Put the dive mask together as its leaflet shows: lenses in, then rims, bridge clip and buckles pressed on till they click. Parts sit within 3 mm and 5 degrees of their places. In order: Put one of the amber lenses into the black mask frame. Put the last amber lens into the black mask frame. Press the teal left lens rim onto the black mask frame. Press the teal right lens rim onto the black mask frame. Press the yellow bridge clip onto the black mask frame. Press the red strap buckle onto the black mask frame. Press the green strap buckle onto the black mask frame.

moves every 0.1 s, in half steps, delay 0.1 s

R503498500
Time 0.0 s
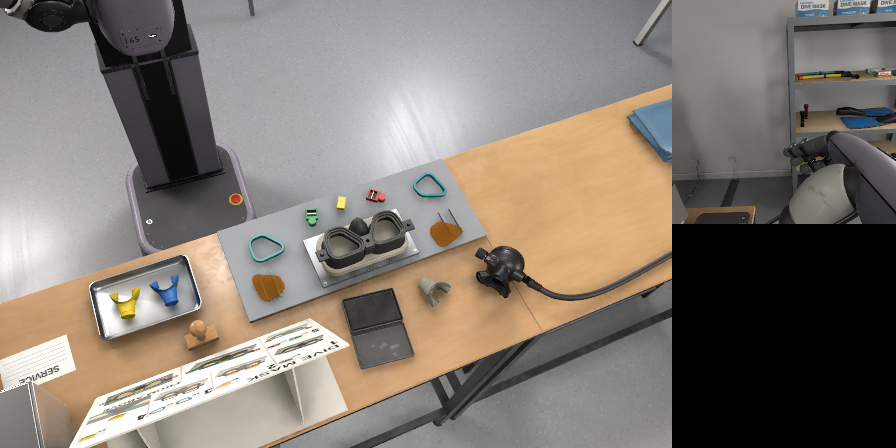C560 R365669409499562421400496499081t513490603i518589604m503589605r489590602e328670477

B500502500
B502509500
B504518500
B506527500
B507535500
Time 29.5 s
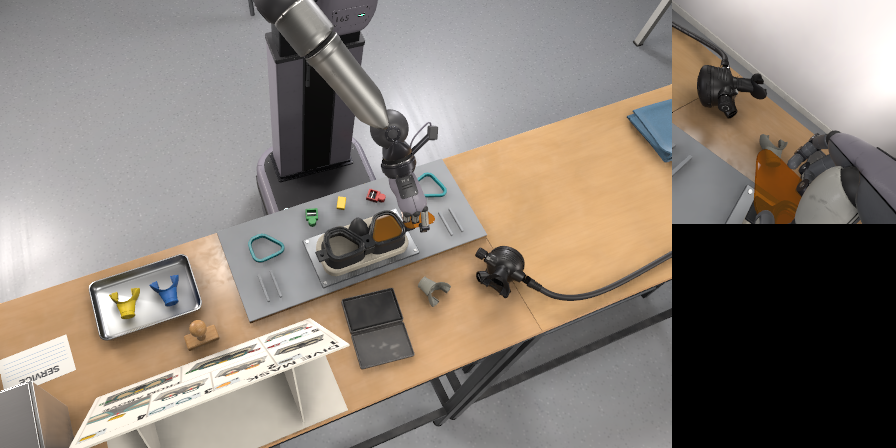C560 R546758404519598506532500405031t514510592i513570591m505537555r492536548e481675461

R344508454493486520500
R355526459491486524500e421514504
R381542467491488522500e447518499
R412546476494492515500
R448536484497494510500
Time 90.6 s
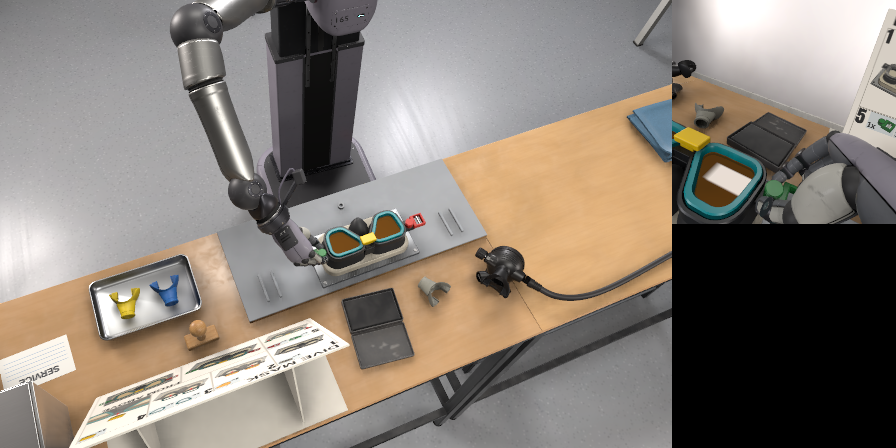C560 R508767389554582518535497406009t513524604i513553605m506538553r492536547e450693460

R501466504i500504500m500499504r500499503
Rm500500505r500498505e483494510
Rm500500505r500498506e474514509
R501494502t499500500m499500505r500499505e468528507
Re468534507
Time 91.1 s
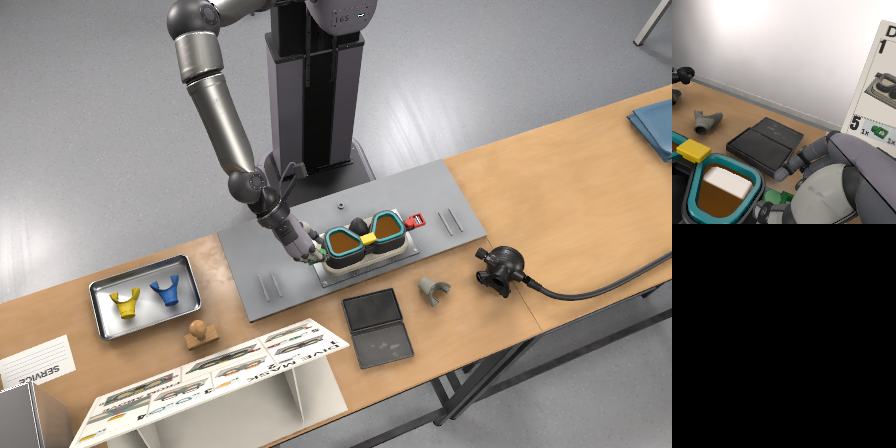C560 R508763389555582517533498406014t513521604i513558605m506537558r492534552e448693461

Ri499501500r500500502e470532507
Rm500500502e470538507
Re473536508
Re472542509
Re475544506
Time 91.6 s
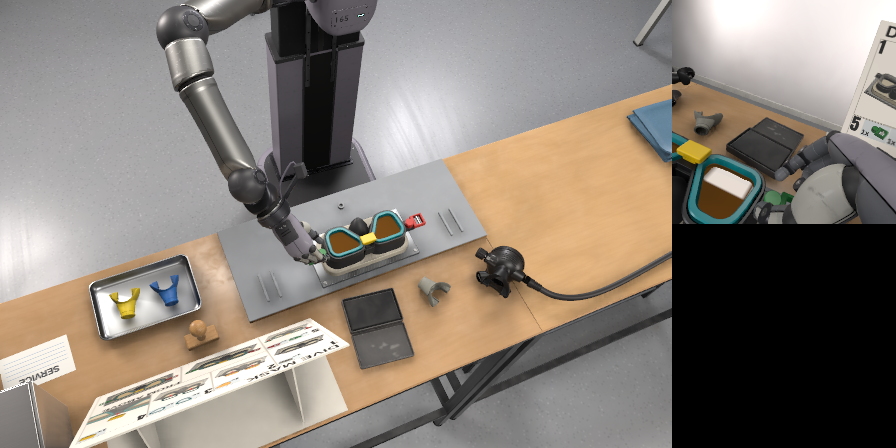C560 R508763389555582517533498406015t512521604i512559605m505536562r492534555e442699463

Re476544508
Re477544510
R500496503500502500500t500496500i500503500e480544507
R492468516500514497500t500488500i500511500e463514527
R485432534502532493500t500480500i500519500e449474548
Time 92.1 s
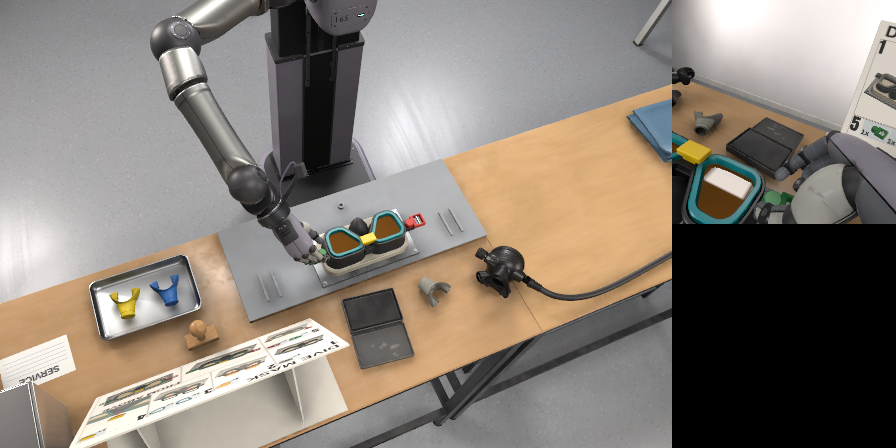C560 R508763389555582517533498406017t512519604i512561605m505537562r492534555e437707464

R475404561503546490500t500484500e432448573
R469398585504552489500e421458591
R463412607506556491500e412500606
R458432621504558495500
R458452621502558499500
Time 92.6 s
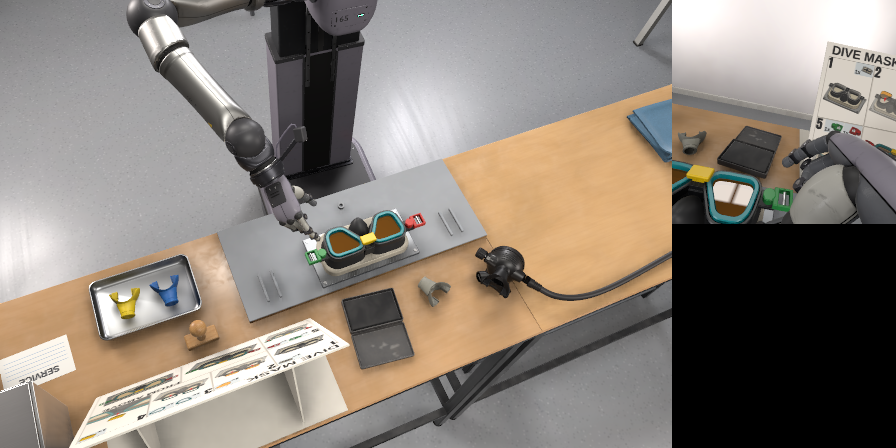C560 R502747402561579502503500400044t512501604i512578605m505537562r492534555e422703482

R462470606500552500500
R471482579500540500500
R483492548
hold
R499500508501504502500
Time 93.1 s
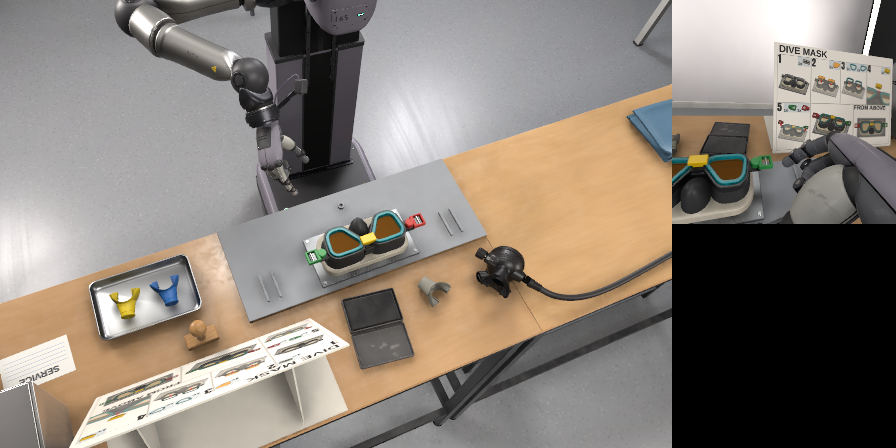C560 R496742419560578485475500403045t512500604i512578605m505537562r492534555e415718493

hold
hold
hold
hold
hold
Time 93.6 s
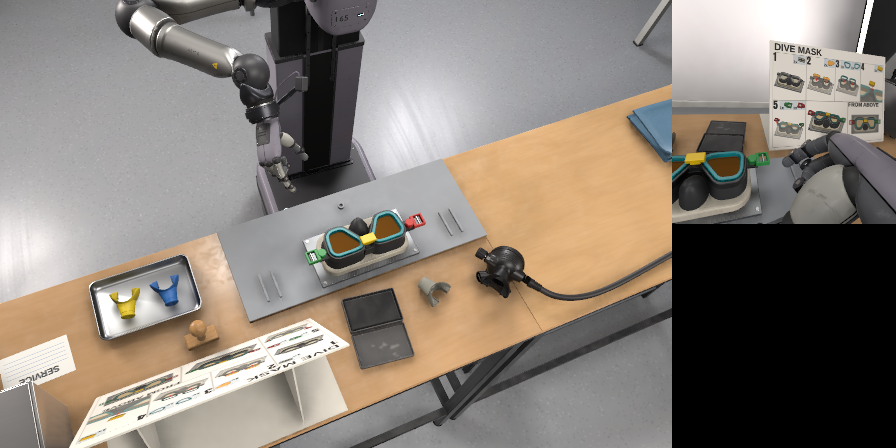C560 R496742419559579484474500403045t512500604i512578605m505537562r492534555e415718493

hold
hold
hold
hold
hold
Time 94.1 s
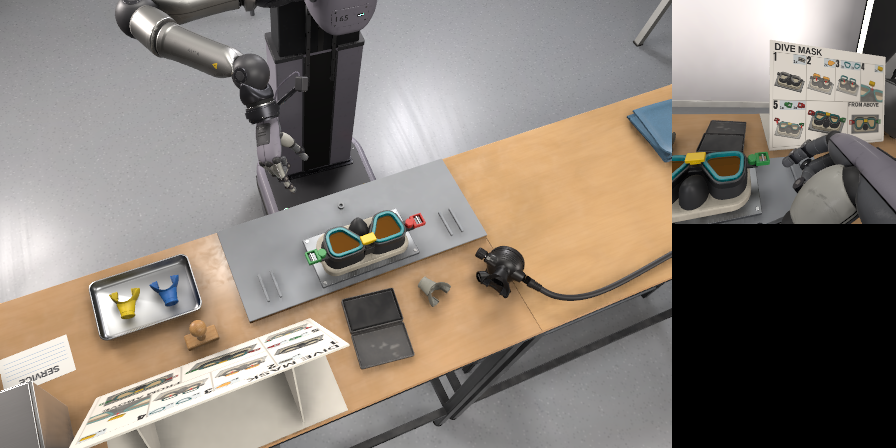C560 R496742419559579484474500403045t512500604i512578605m505537562r492534555e415718493

done
